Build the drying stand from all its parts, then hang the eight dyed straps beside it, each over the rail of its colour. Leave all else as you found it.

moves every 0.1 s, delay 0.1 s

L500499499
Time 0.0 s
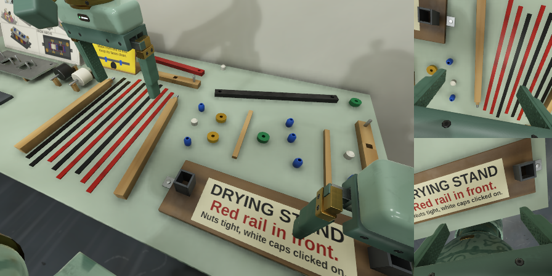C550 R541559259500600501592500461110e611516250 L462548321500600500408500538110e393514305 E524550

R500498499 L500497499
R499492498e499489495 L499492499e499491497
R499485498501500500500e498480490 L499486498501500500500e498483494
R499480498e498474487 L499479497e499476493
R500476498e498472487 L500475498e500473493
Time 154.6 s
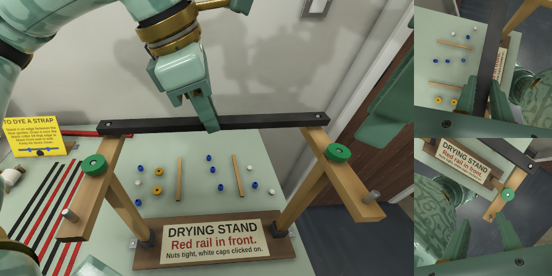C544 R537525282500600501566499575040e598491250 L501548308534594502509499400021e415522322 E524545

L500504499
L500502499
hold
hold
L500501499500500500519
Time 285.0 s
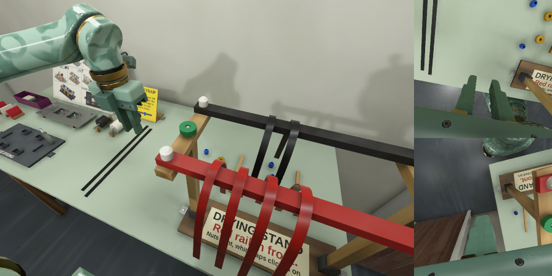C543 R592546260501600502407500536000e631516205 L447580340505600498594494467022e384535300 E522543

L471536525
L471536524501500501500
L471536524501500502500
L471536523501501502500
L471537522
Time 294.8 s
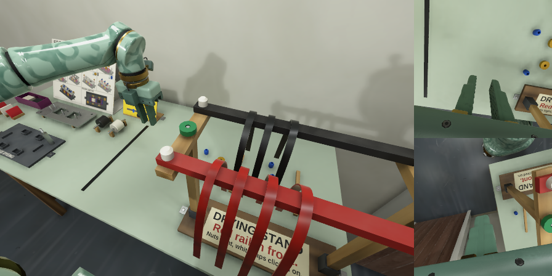C543 R592546261501600502407500536000e631516205 L448590360503600498593496464022e394536310 E522543

L459529512
L459530511501499501500
L459530511
L459530510501500501500
L460531509501500501500
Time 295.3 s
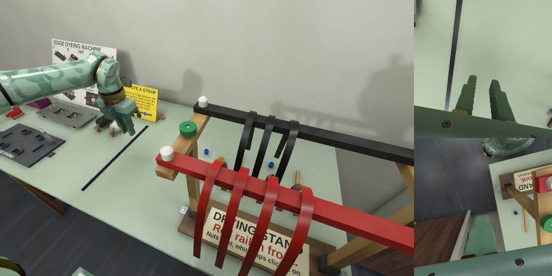C543 R592546261501600502407500536000e631516205 L425607366502600499593498464022e388542304 E522543

L461532508502499502500
L470531506
L481528504
L491518502
hold
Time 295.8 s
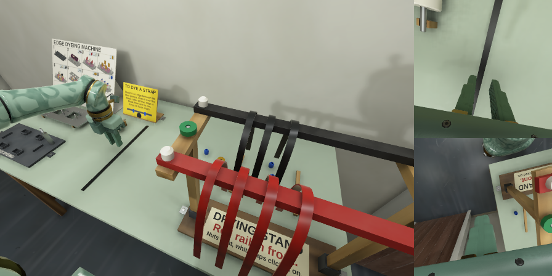C543 R592546260501600502407500536000e631516205 L411623369500600500594500465022e387547302 E522543

hold
hold
L500500500
hold
L500505499
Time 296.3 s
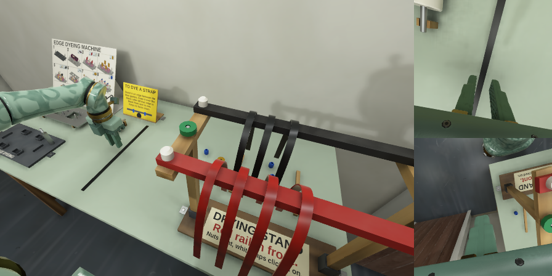C543 R592546261501600502407500536000e631516205 L411623369500600501594500465022e387547303 E522543

L501520499
L501530500
L500523500
L499511500501500500500
L500504499
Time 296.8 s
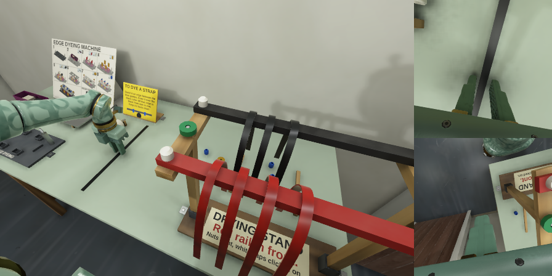C543 R592546260501600502407500536000e631516205 L411634369500600501594500465022e389551304 E522543

L500502499
hold
hold
L500502499500500500478
hold
hold
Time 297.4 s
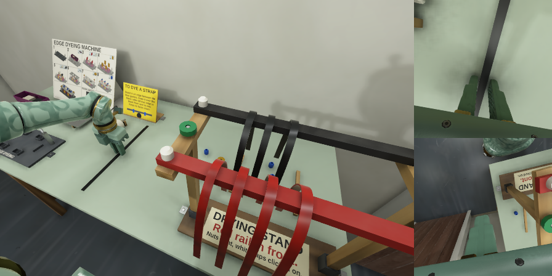C543 R592546261501600502407500536000e631516205 L411634369500600502594500465010e389551304 E522543

hold
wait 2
L499486499
L499469498
L500456499
L501450500
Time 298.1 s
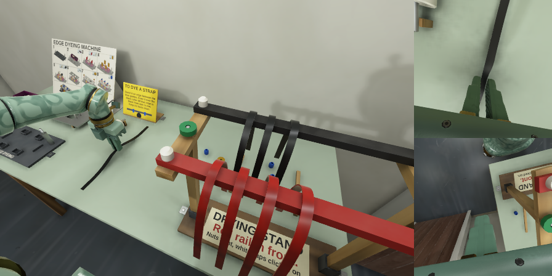C543 R592546261501600502407500536000e631516205 L411622368500600502594500465010e386547302 E522543

L503448500
L507448499499500500500
L512449497499500499500
L517450495
L521452494498500499500
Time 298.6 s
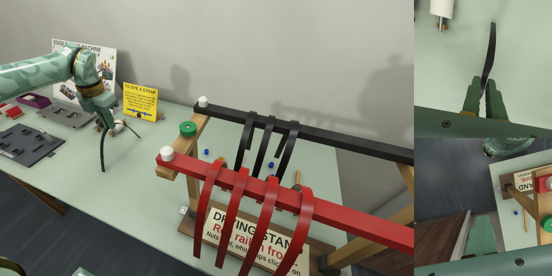C543 R592546261501600502407500536000e631516205 L416594367501600501594499465010e385539300 E522543

L524453493498500498500e507483507
L526455492
L527456490499500498500
L528457490498500498500
L529457489498500498500
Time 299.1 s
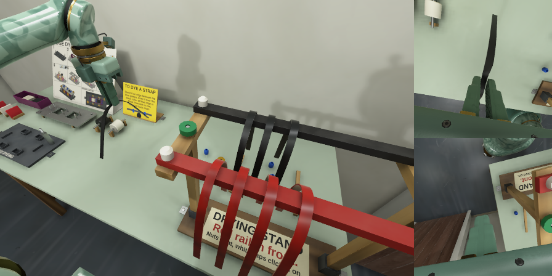C543 R592546260501600502407500536000e631516205 L431569363505600499594495465010e389530304 E522543

L530458488
L530459487499500498500
L530459487
L530460486499500498500
L531461485
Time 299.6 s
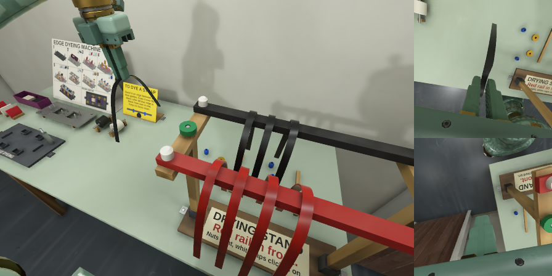C543 R592546260501600502407500536000e631516205 L446548357508600498594492466010e395522308 E522543

L532461484499500498500
L532462483
L532462483500500498500
L533463482500499498500
L533464481e524472497
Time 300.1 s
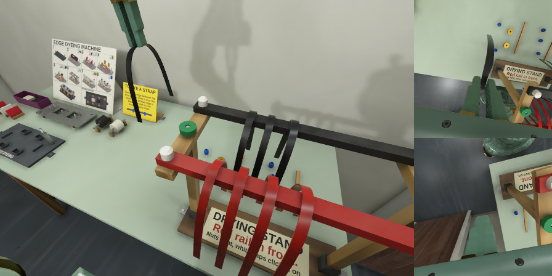C543 R592546260501600502407500536000e631516205 L466525348511599497593489466010e409506311 E522543

L534465480500500498500e524472495
L535467479501499498500e525473493
L536470478
L537472477501499499500
L539477475501500499500
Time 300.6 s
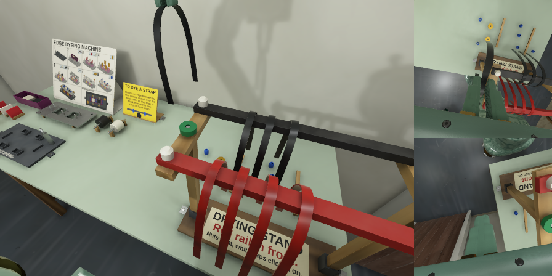C543 R592546261501600502407500536000e631516205 L486508337513599499594487467010e425492308 E522543

L540486474501500500500
L539500474502500502500
L536515476502501504500
L527531480502502506500
L517542484501502507500
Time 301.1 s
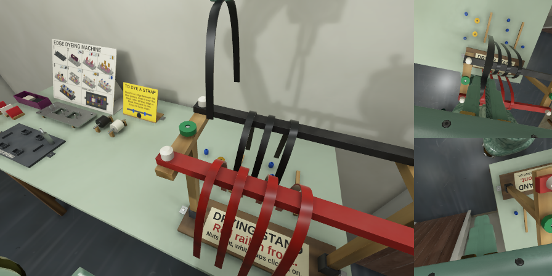C543 R592546261501600502407500536000e631516205 L506511324506600502594495466010e440491310 E522543

L509548488500501505500
L505550491500500503500e503535522
L502551494
L500550498
L499543500
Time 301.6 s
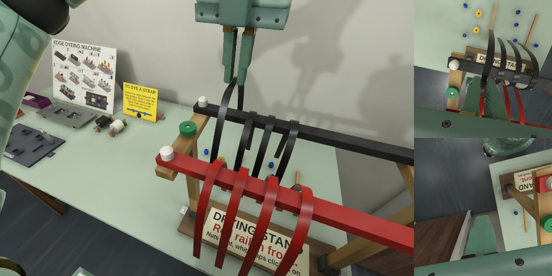C543 R592546260501600502407500536000e631516205 L509539320501600502594500465010e440509320 E522543

L499533499
L500517499
L500505499
hold
hold
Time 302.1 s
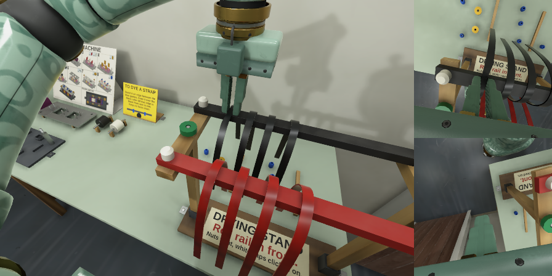C543 R592546261501600502407500536000e631516205 L509548320501600502594500465010e440515323 E522543

hold
R500499500499500500540 L499500500499500501512
R500499500500500500540
R499500500500500500540
R499500499500500500526
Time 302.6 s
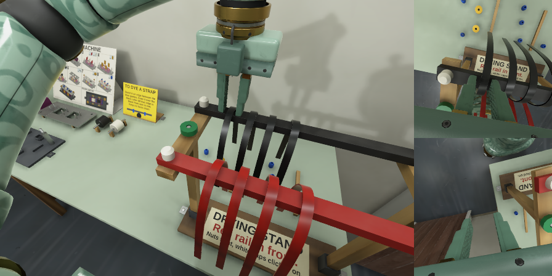C543 R592546261501600501407500536043e631516205 L509548320500600501594500465022e440515323 E522543

hold
hold
L500494498
L500483496
L499474490
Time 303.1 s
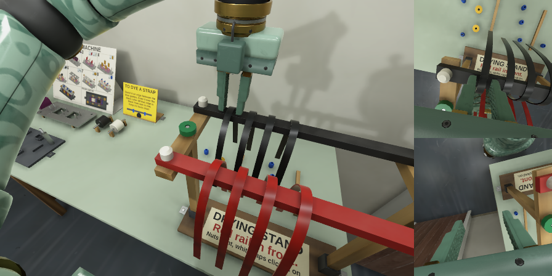C543 R592546260501600501407500536060e631516205 L509545319500600501594500465022e440513322 E522543

L497470481
L495469475
L495471472
L495475473500501500538
L495479478
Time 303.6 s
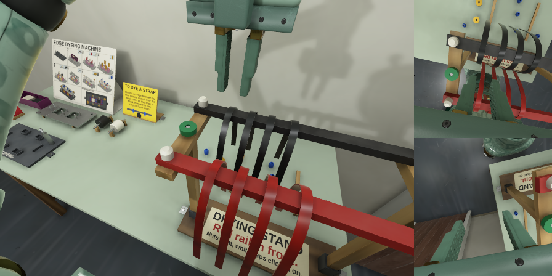C543 R592546261501600501407500536060e631516205 L508529307500600501594500465036e441502317 E522543

L497486485500500500500
hold
L500499499
hold
hold
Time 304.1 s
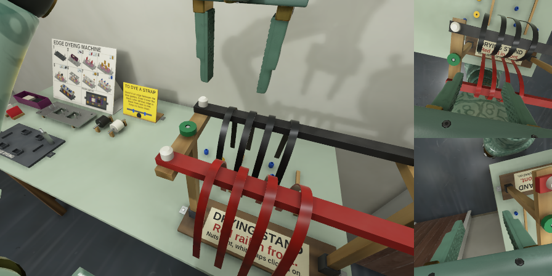C543 R592546260501600501407500536060e631516205 L507526303500600501594500465060e441500316 E522543

hold
hold
hold
hold
hold
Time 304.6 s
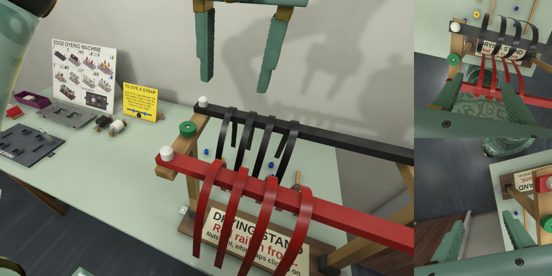C543 R592546261501600501407500536060e631516205 L507526303500600501593500465060e441500316 E522543

hold
hold
hold
hold
hold
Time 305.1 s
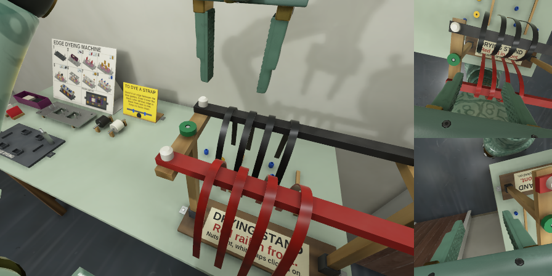C543 R592546261501600501407500536060e631516205 L507526303500600501593500465060e441500316 E522543

hold
hold
hold
hold
hold
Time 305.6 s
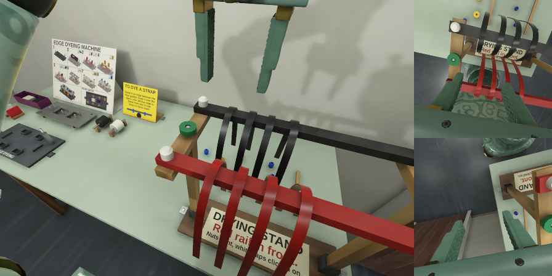C543 R592546261501600501407500536060e631516205 L507526303500600501593500465060e441500316 E522543

done
